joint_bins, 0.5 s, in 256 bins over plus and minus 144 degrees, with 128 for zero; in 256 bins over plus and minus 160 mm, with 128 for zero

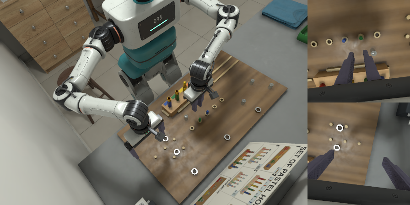R joints 91 58 -79 89 -90 102 -152, 494 -358 175, 0 0 -100, 6 -100 0, 128. L joints 91 -3 -91 68 92 -90 74, 473 -72 112, -1 0 -100, 6 -100 0, 24. Torso joints 338. Base. Camera 809 -448 970, -48 24 -84, 62 77 -14

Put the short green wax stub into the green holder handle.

128 128 128 128 128 128 128 255 125 123 127 117 126 130 121 48 128 128 128 128
